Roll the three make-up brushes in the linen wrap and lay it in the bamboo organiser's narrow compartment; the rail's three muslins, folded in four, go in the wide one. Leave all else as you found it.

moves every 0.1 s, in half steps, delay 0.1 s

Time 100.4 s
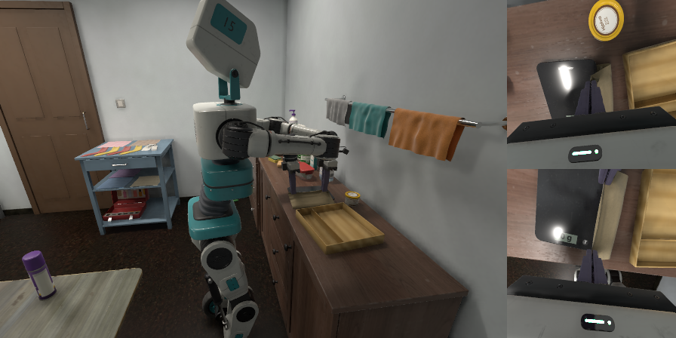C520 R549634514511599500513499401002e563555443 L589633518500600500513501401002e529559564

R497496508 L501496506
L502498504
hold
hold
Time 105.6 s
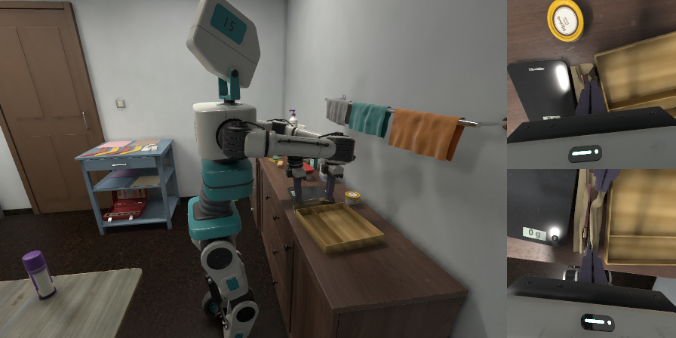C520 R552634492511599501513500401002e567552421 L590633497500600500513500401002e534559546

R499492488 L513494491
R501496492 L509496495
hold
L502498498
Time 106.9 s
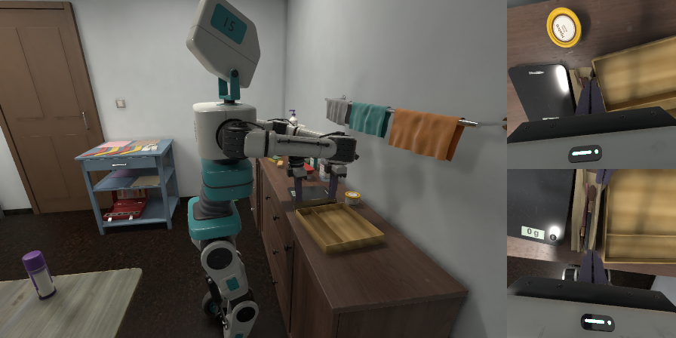C520 R552633492510599501513499401002e567552422 L592633497499600500513501401002e534559545

R494506521 L499506524
R493506523 L499506524
R495506524 L499506524
R493506523 L499506524
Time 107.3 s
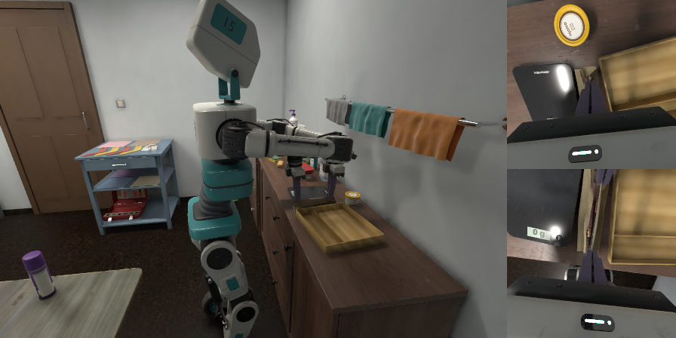C520 R551635497510599501513499401002e566553427 L591634502499600500513501401002e533560549

R493506525 L499504524
R493506525 L499504524
R493506523 L499504524
R493504523 L499504524
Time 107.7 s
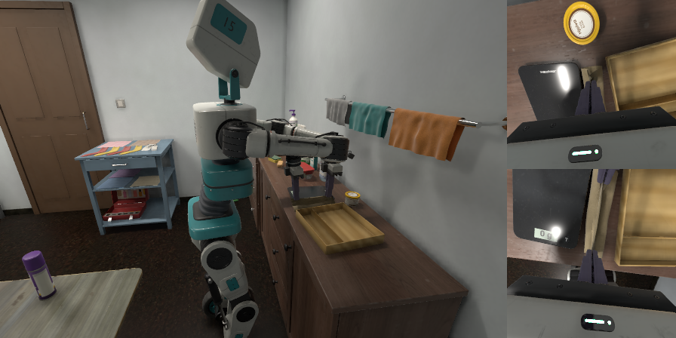C520 R551636502510599501513499401002e566554432 L590635507499600500513501401002e532560554

R493502525 L499502524
R493500525 L499500524
R493498523 L499498524
R495498524 L500496522
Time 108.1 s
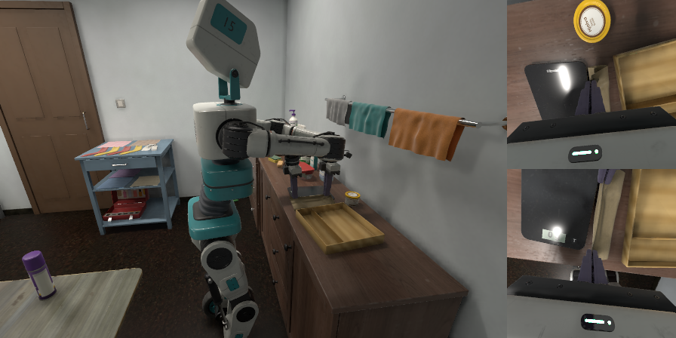C520 R550636507510599501513499401002e564555437 L590635512499600500513501401002e531560558

R493496525 L500494522
R493494523 L500492522
R496494518 L500492516
R497496512 L503496512
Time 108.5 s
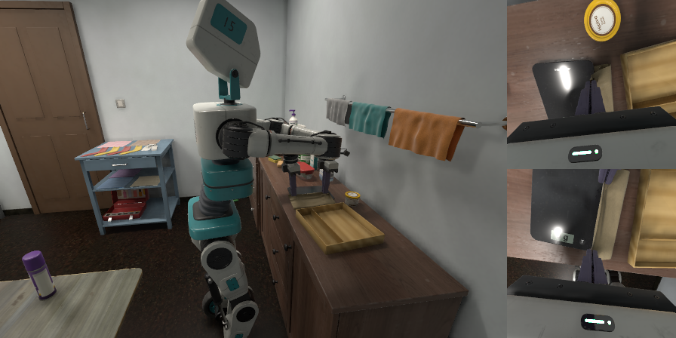C520 R549635512510599501513499401002e563554441 L589634516499600500513501401002e530559562

L501498506
hold
hold
hold
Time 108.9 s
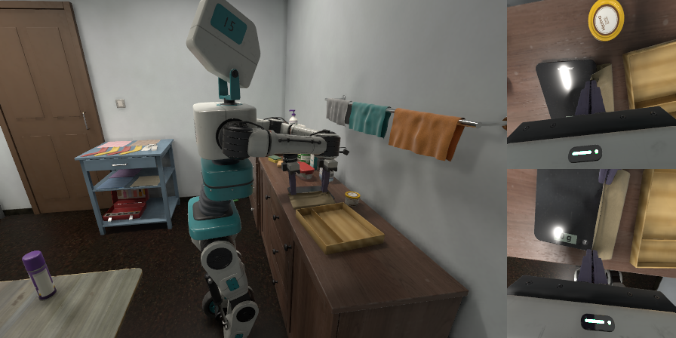C520 R549635513510599501513499401002e563554442 L589634518499600500513501401002e529559562

hold
hold
R496504504 L504506504
R495510508 L503512508
R493516509 L503520510498500498500
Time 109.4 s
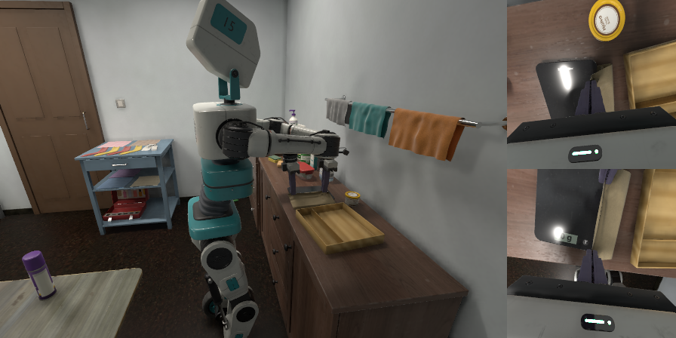C520 R549636514510599501513499401002e563555443 L589635518499600501513501401002e529560562

R491520511 L503524510
R491522509 L503524510
R493522505 L503524508
R494518503 L504520504
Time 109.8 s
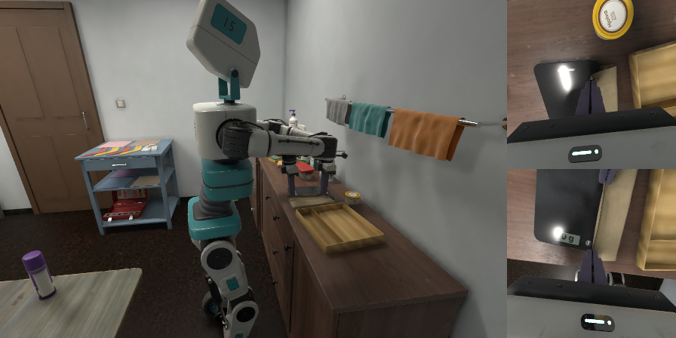C520 R549640516511599501513499401002e562557445 L589640520499600500513500401002e528563563

R494512503502500502512 L504512502500500498512
L504506502
hold
R496500500
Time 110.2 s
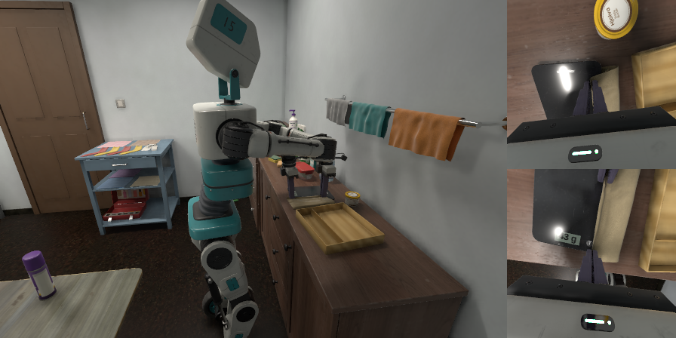C520 R548642516510599501513500401011e561558445 L589642520500600500513500401014e528563563

R500500500500500500500
hold
hold
hold
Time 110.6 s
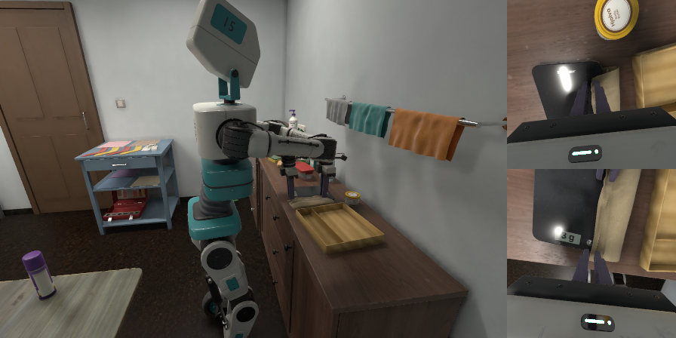C520 R548642516510599501513500401014e561558445 L589642520500600500513500401014e528563563

hold
R500500504 L500500502
R499500510 L499500508
R499498510500500498500 L499500510
R501494508500500496500 L497496510
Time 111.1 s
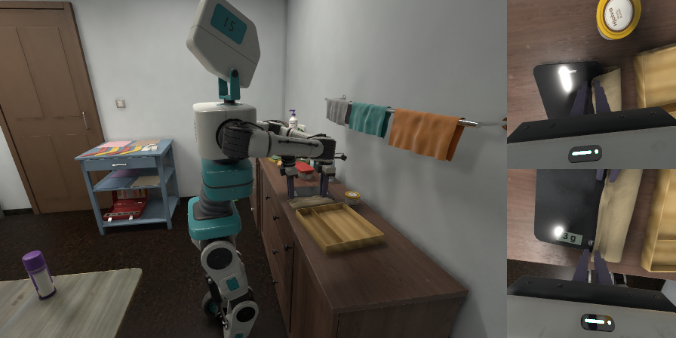C520 R548642518511599501513500401014e561558446 L589642522500600500513500401014e528563564

R506488503501500494500 L497490506
R508484501501500494500 L498488504
R510484501501500494500 L498486502
R510484501501500494500 L498486500
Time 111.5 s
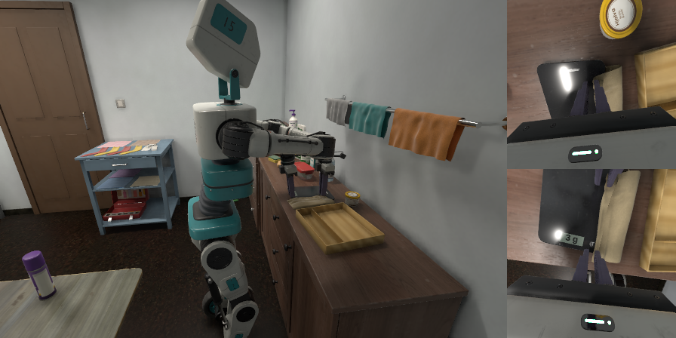C520 R549639518515599502513500401014e561556447 L588640523500600500513500401014e527562566

R506488499 L498490500
R504492498500500498500 L498494500
hold
hold
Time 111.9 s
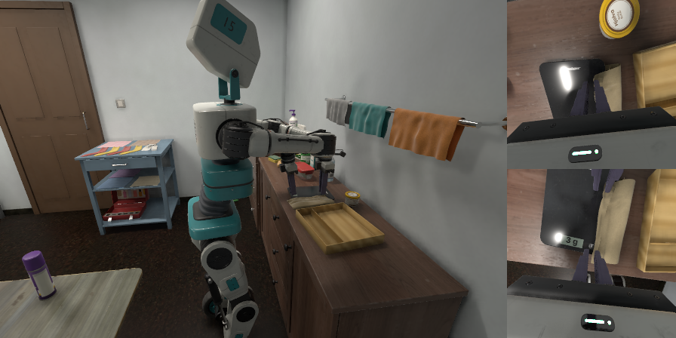C520 R550637518517599502513500401014e561555447 L588638523500600500513500401014e527561566

hold
R508500499500500498500 L500500496500500500497
R516500498500500498496 L501500490
R523502496500500496500 L501502488
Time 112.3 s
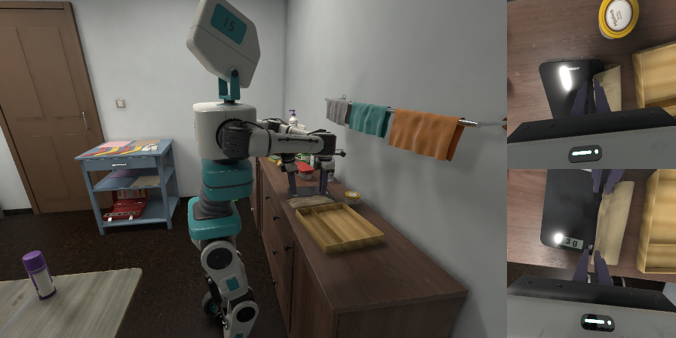C520 R552637518518598502513500401014e561554446 L588638522500600500513500401014e528561566

R527502497501500494494 L500504486
R529504495501500494500 L500506486500500500495
R527506493501500494495 L501506488500500500489
R525508493501500492500 L501510488
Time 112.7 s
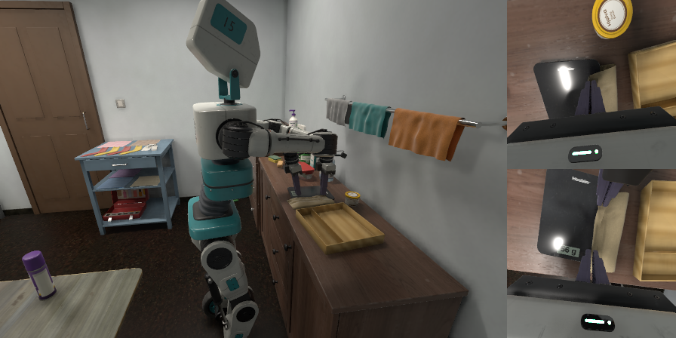C520 R558637517522597503513500401000e562554445 L588639519500600500513500401000e528562563

R525508493501500492500 L501512490
R519514492 L501512494
R515518492 L500512496
R509516495 L500510496
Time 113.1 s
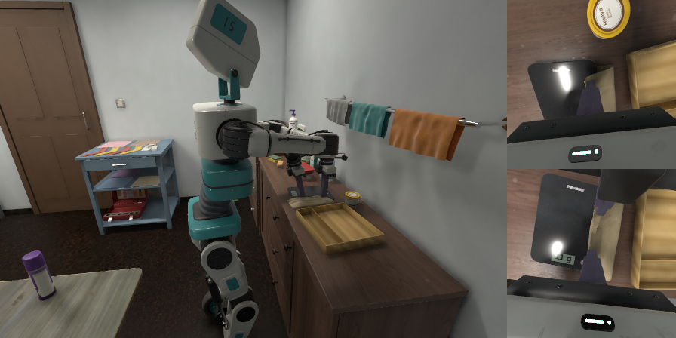C520 R562640515526597503513500401000e563555443 L588642517500600500513500401000e529563562

R504512498 L500508498
R502506502 L499504506
R499502508 L499500512
R497500512 L498500516
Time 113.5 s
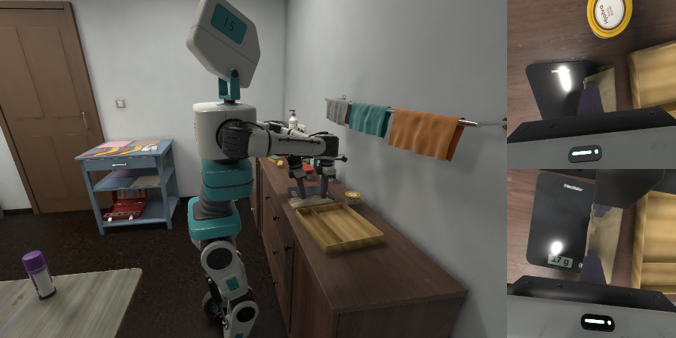C520 R563642516526597503513500401000e562556443 L588643518500600500513500401000e528564562

R496500514 L498500518
R498500516 L498500520
R498500516 L498500520
R498500516 L498500518
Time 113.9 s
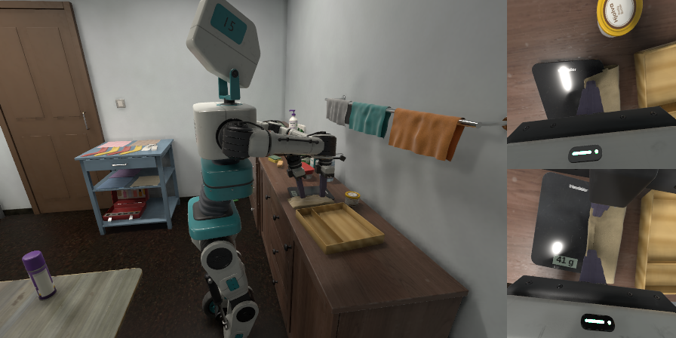C520 R562642519526597503513500401000e561556447 L588643522500600500513500401000e527564565

R498500514 L498500520
R498500514 L496502520
R496500516 L496502518
R497500512 L498500514
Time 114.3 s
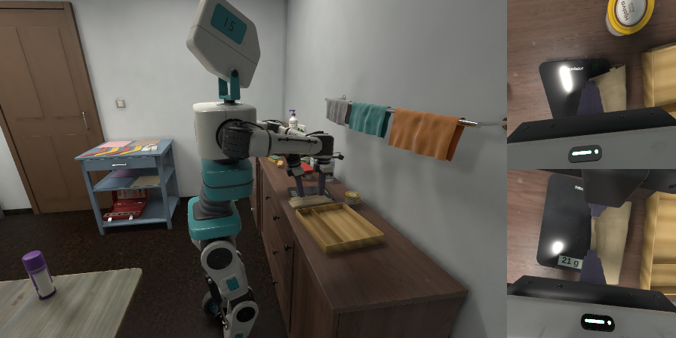C520 R562642522525597503513500401000e560556450 L587643527500600500513500401000e526564568

R499500506 L499500510
hold
R500500502
hold
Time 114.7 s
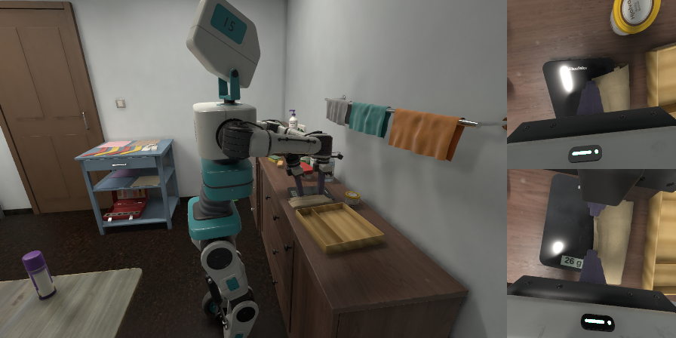C520 R562642523526597503513500401000e559557450 L587643528500600500513500401000e525564569

hold
R500496500500500500510 L500494500502500502510
R500490498500500500512 L498488498502500502512
R503488492502500500500 L497488488
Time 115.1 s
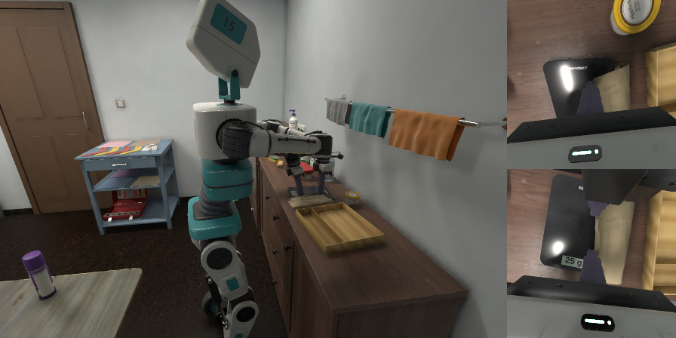C520 R562641523526597503513500401000e560556450 L587642528499600501513501401000e526563569

R502492486 L496492481
R502496484502500500500 L497496475502500500500
R504500482 L499500476
R504506484 L500506480
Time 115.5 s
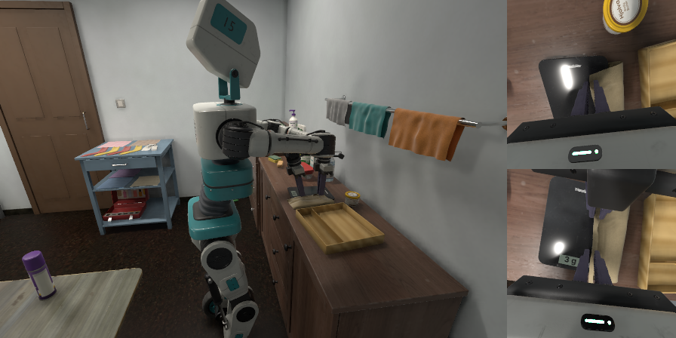C520 R562640520525597505513501401012e562555446 L586641523499600501513502401012e527563566

R503512490502500500500 L500512484
R500512496 L499512490
R500510498 L500510496
hold
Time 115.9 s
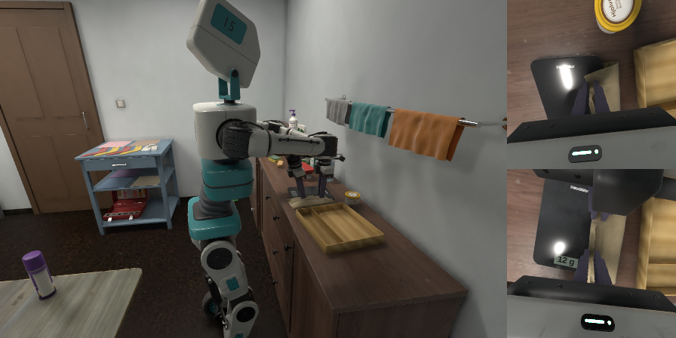C520 R563642518525597505513502401012e562556444 L586643520499600501513502401012e527564564

R498502500500500500506 L500502500502500500506
R500502502 L500502502
R500500504500500500512 L500502504500500500512
R499500506 L499502508
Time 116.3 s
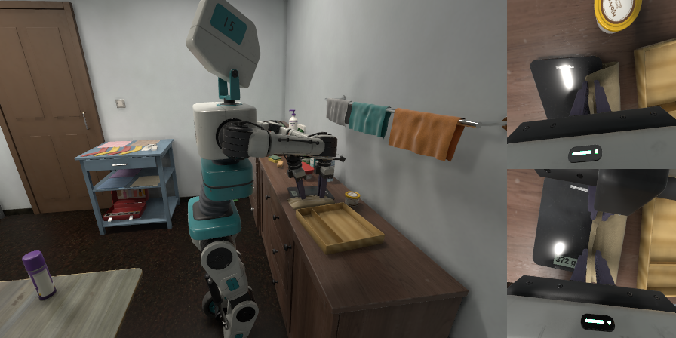C520 R562642519525597505513502401024e562556445 L586643521499600502513502401024e528564564

R499502508500500500506 L499502508500500500506
R499502508 L499502508
R499502506500500500506 L499502508500500500506
R499502506 L499502508
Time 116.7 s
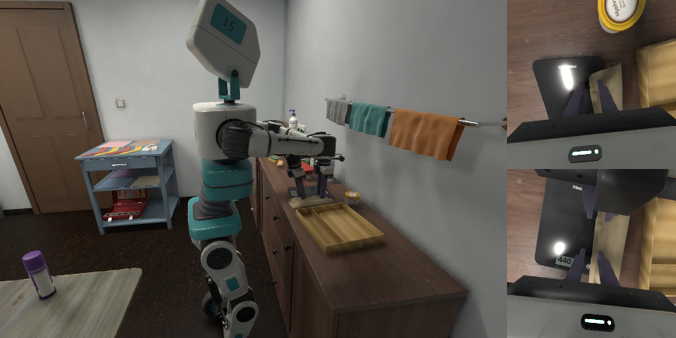C520 R562642520526597505513502401036e561556446 L586643522500600502513502401036e527564565

R499502508500500500506 L499504506500500500506
R499502508 L499502508
R499502506500500500506 L499502508500500500506
R499502508 L499502508
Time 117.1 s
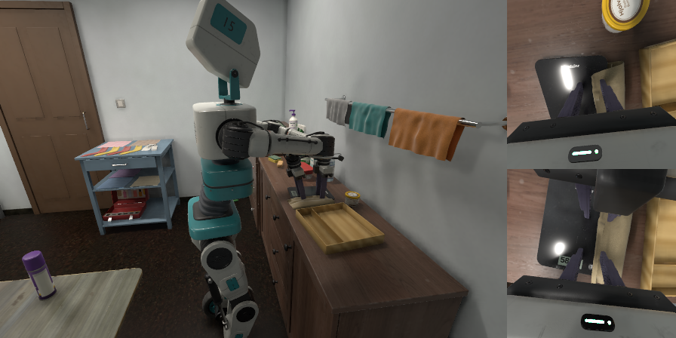C520 R562642522526597505513502401048e561557448 L586643524500600502513502401048e526564567

R499502508 L499502506
hold
L500502502
hold
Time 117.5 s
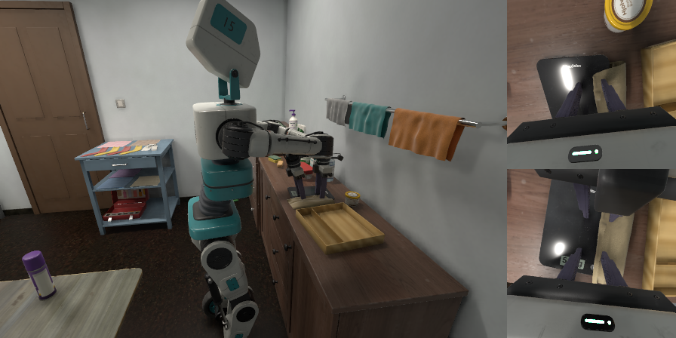C520 R562642523526597505513502401048e560557449 L586643524500600501513501401048e526564567

hold
R496492498500500500491 L500496500500500500493
R494482495498500502477 L498488498500500500478
R489480489 L497482492498500500500
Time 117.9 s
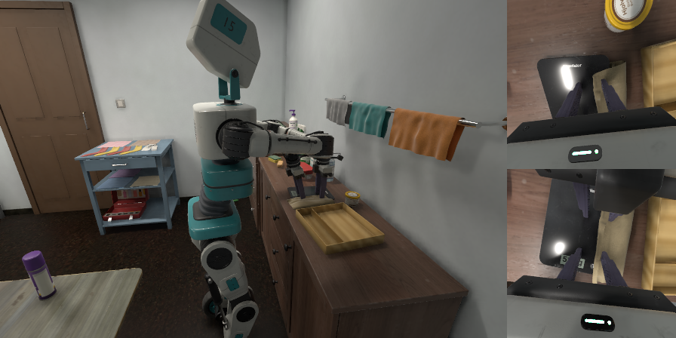C520 R561641522525597504513501401038e560556449 L586642524500600501513501401041e526563568

R482484482498500502480 L494482485498500500478
R476492479 L488488483
R474498477500500504493 L484496480500500500493
R473500475499500506500 L482500480
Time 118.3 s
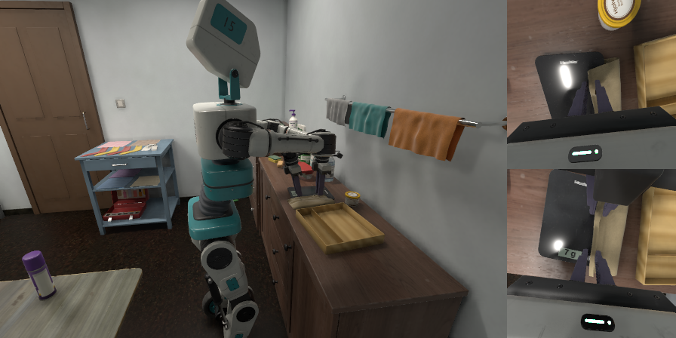C520 R556638518524597504513500401012e562554446 L583639521500600501513500401012e526562568

R473502475497500506495 L480502480500502502495
R472502477498500504500 L480500482
R472504477500500504495 L482502480498500500495
R476512479500500504500 L486508482
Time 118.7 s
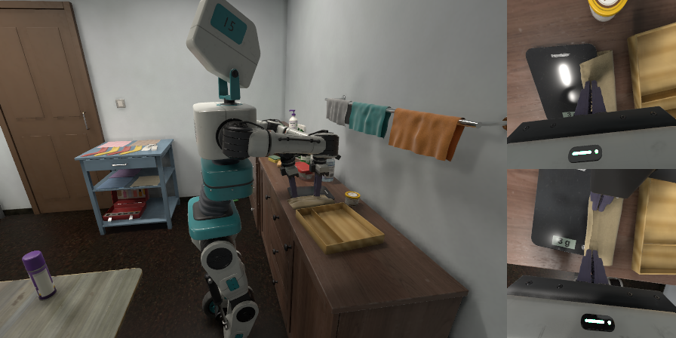C520 R550639512520598503513500401000e563555442 L579639516500600500513500401000e526563569

R481520486 L489512487
R491518493500500502500 L493512491
R496514498 L496512498
R498508502 L498508504
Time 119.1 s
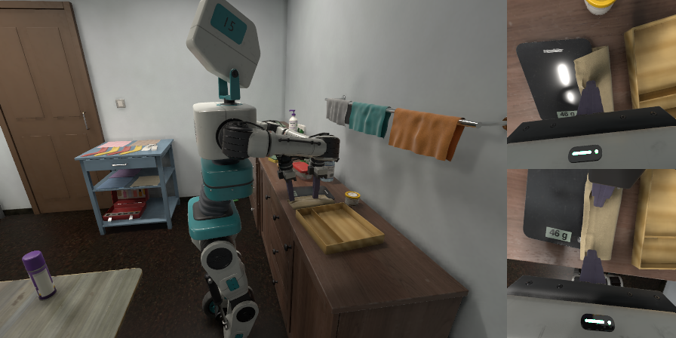C520 R547643510519598503513500401000e563557441 L577642515500600500513500401000e525564568

R499502508 L499502508
R499498512 L499496510
R499494512 L499494512
R499492512 L499492512
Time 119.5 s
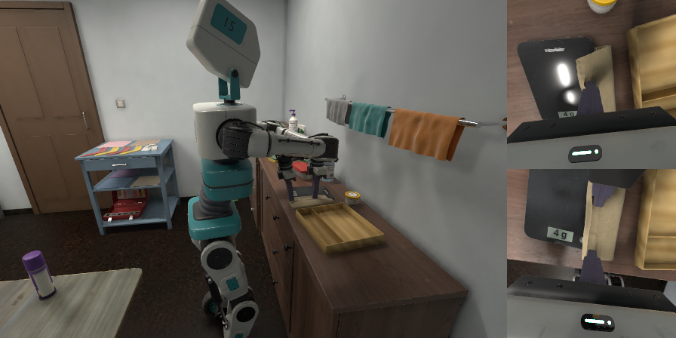C520 R547642512519598503513500401000e562557443 L577642517500600500513500401000e525564570

R499490512 L499494512
R497492512 L498496514
R498496514 L498498514
R498500516 L498500514
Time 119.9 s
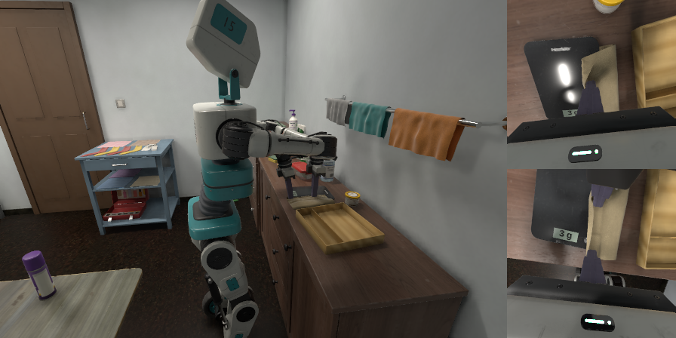C520 R547641515519598503513500401000e561556446 L577641520500600500513500401000e524564572

R498502516 L498502514
R498504514 L498506514
R498506514 L498506514
R496506514 L498506514
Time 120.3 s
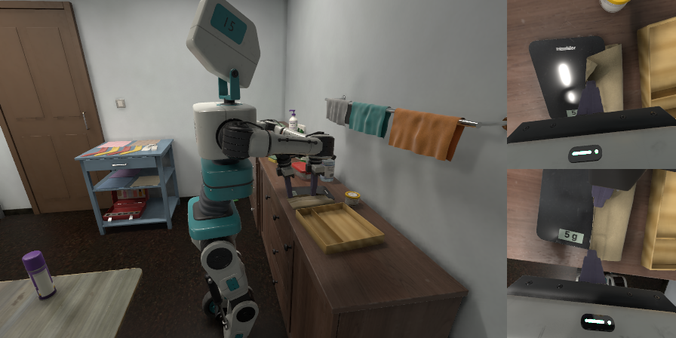C520 R546642518519598503513500401000e560557449 L576642523500600500513500401000e522564574

R498506514 L496506514
R498504514 L496504514
R498502514 L498502514
R499502512 L499502510
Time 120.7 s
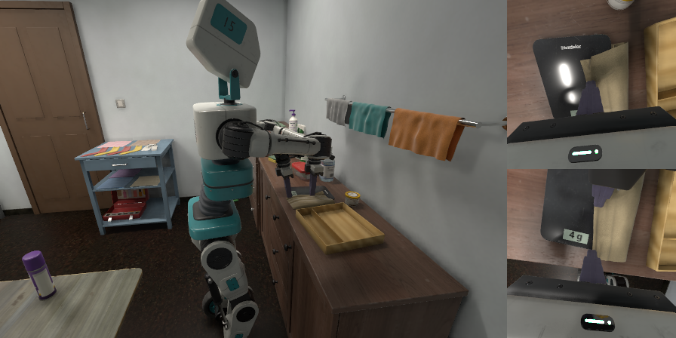C520 R546642522519598503513500401000e559558452 L576642526500600500513500401000e521564576

R499500508 L499500506
hold
R500500500
L500500500
hold
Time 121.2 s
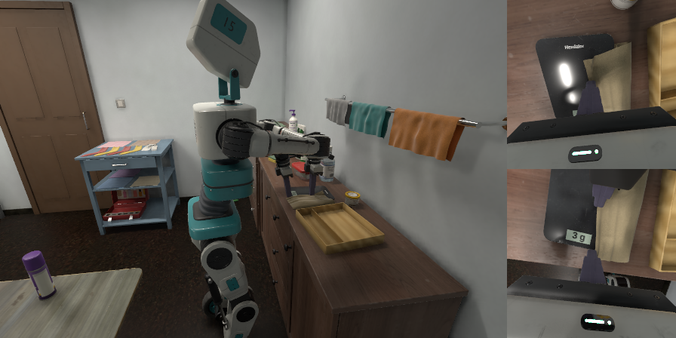C520 R546643523519598503513500401000e558558452 L576642527500600500513500401000e521564577

R500498500 L500498500
R500492500 L502488498
R502486498 L504476496502500500500
R503480494 L514474485
R503478492 L523478474
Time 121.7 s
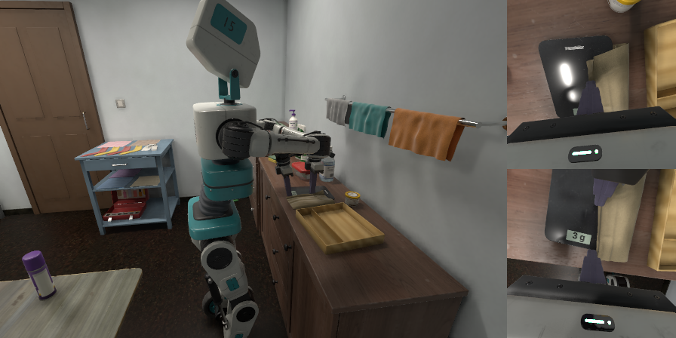C520 R546640522519598503513500401000e559556452 L577638525500600500513500401000e522562575

R508486487498500498500 L528486467
R512496479498500496500e506502487 L526492463
R513500477500500496500 L525496460
R513500477500500496500 L527496461
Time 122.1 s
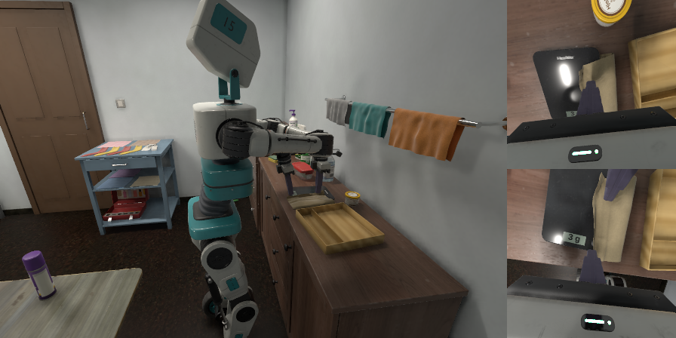C520 R548638518521598503513500401000e561556448 L583636517499600501513501401000e527561566

R515502477500500496500 L525498460
R515500477500500496500 L525498458
R515500477 L523498458
R513500477500500498500 L521500458
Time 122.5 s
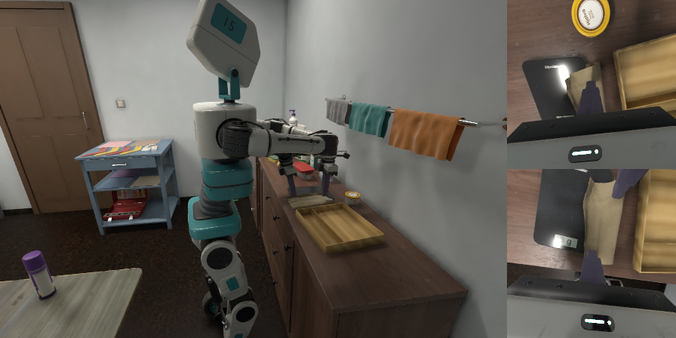C520 R551638513524597503513500401000e563555443 L588636508499600501513501401000e531560555

R512500479500500498500 L519504456
R512500479500500498500 L517508458
R510500483 L512520465
R507500489500502498500 L509530475
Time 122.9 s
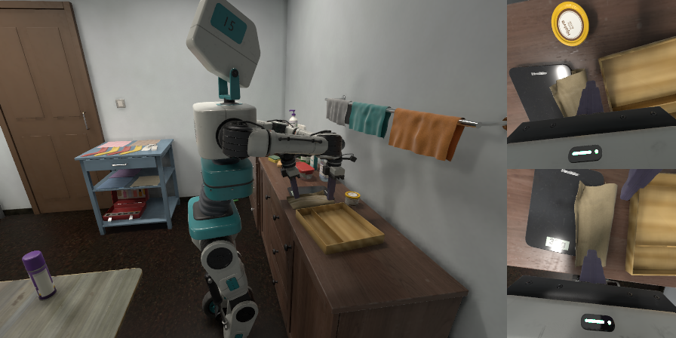C520 R554638509525597504513500401000e564554439 L592638499499600501513501401000e533561544

L504528486
L501520494
R500500500 L502510496
L503504492
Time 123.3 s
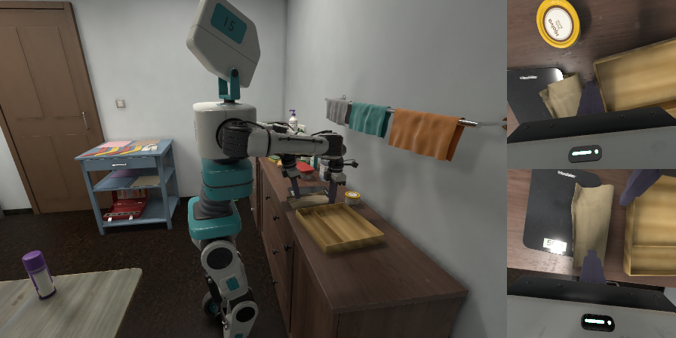C520 R554638508526597503512500401000e564554438 L592643497499600501513501401000e533563541

L504502486
L504500484
L504500482
L502500482
